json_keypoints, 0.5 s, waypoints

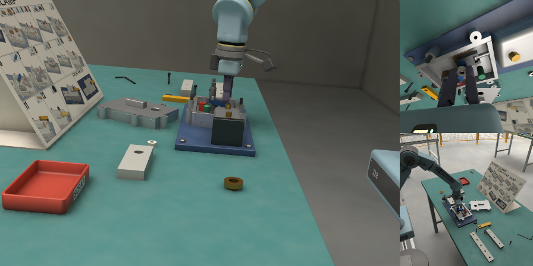R 530 -117 77, 0 0 -100, 17 98 0, 16. Base. Camera 571 902 317, 1 -95 -31, -100 -4 8
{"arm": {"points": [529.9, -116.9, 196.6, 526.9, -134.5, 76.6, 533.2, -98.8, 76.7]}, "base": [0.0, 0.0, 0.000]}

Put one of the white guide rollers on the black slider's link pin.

{"arm": {"points": [529.9, -116.9, 190.4, 527.7, -129.8, 70.4, 532.3, -103.5, 70.5]}, "base": [0.0, 0.2, 0.000]}
